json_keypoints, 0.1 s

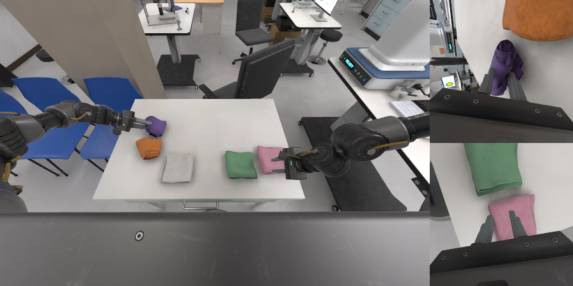R 358 -251 883, 31 31 -90, 94 0 33, 34. L 599 351 848, 22 -77 -60, -7 60 -79, 30. Base. Camera 119 0 1435, 53 0 -85, 0 -100 0
{"right": {"points": [319.9, -287.9, 990.8, 332.2, -251.2, 874.0, 382.9, -251.3, 891.7]}, "left": {"points": [573.4, 442.9, 920.7, 597.7, 365.7, 828.7, 601.1, 335.8, 868.2]}, "base": [0.0, 0.0, 0.000]}

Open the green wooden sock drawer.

{"right": {"points": [320.0, -288.1, 990.9, 332.3, -251.3, 874.2, 383.0, -251.4, 891.9]}, "left": {"points": [572.7, 450.6, 928.2, 596.9, 377.2, 832.8, 600.5, 344.2, 873.6]}}
